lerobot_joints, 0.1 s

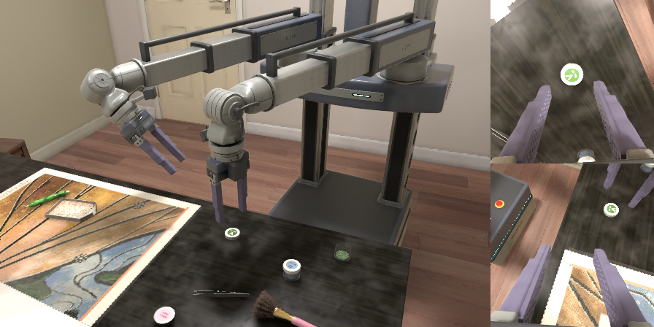R joints 15 140 171 37 -111 64, 690 -202 771, -20 63 -75, 95 31 0, 50. L joints -17 141 164 0 -90 86, 727 -32 711, 0 0 -100, -93 36 0, 50. Torso joints 461. Camera 1317 359 1227, -75 -44 -49, -49 87 -4
{"right_j1.pos": 14.8, "right_j2.pos": 140.3, "right_j3.pos": 170.7, "right_j4.pos": 36.5, "right_j5.pos": -110.8, "right_j6.pos": 64.3, "right_grip.pos": 63, "left_j1.pos": -16.7, "left_j2.pos": 141.0, "left_j3.pos": 164.4, "left_j4.pos": -0.3, "left_j5.pos": -90.0, "left_j6.pos": 85.7, "left_grip.pos": 63, "t1.pos": 460.7}

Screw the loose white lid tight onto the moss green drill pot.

{"right_j1.pos": 15.1, "right_j2.pos": 141.1, "right_j3.pos": 171.5, "right_j4.pos": 37.4, "right_j5.pos": -111.5, "right_j6.pos": 64.4, "right_grip.pos": 63, "left_j1.pos": -16.7, "left_j2.pos": 140.8, "left_j3.pos": 164.3, "left_j4.pos": -0.3, "left_j5.pos": -90.0, "left_j6.pos": 85.7, "left_grip.pos": 63, "t1.pos": 432.4}
